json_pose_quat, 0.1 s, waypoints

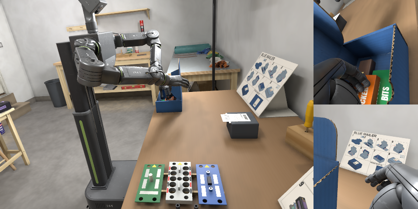R 538 -165 1034, 17 62 -77, 96 8 28, 81, tips 13 -9 103, 18 86 105, 3 89 106, -11 87 102, -23 85 87. L 441 5 914, -2 3 -100, -65 76 3, 40, tips 13 -13 104, 18 -66 106, 3 -66 105, -11 -67 102, -23 -68 92. Base. Camera 552 -1204 1360, -13 92 -38, 99 10 -10
{"right": {"position": [0.538, -0.165, 1.034], "rotation": [0.140, -0.604, -0.720, -0.311], "gripper": 0.081, "thumb": [0.013, -0.009, 0.103], "index": [0.018, 0.086, 0.105], "middle": [0.003, 0.089, 0.106], "ring": [-0.011, 0.087, 0.102], "little": [-0.023, 0.085, 0.087]}, "left": {"position": [0.441, 0.005, 0.914], "rotation": [0.005, 0.344, -0.939, -0.016], "gripper": 0.040, "thumb": [0.013, -0.013, 0.104], "index": [0.018, -0.066, 0.106], "middle": [0.003, -0.066, 0.105], "ring": [-0.011, -0.067, 0.102], "little": [-0.023, -0.068, 0.092]}, "base": [0.000, 0.000, 0.000]}

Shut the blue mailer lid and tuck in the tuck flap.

{"right": {"position": [0.540, -0.160, 1.056], "rotation": [0.061, -0.528, -0.793, -0.297], "thumb": [0.013, -0.011, 0.103], "index": [0.018, 0.090, 0.104], "middle": [0.003, 0.090, 0.105], "ring": [-0.011, 0.090, 0.102], "little": [-0.023, 0.089, 0.086]}, "left": {"position": [0.440, 0.006, 0.906], "rotation": [0.011, 0.350, -0.937, -0.023], "gripper": 0.044, "index": [0.018, -0.072, 0.106], "middle": [0.004, -0.067, 0.106], "ring": [-0.011, -0.066, 0.102]}}
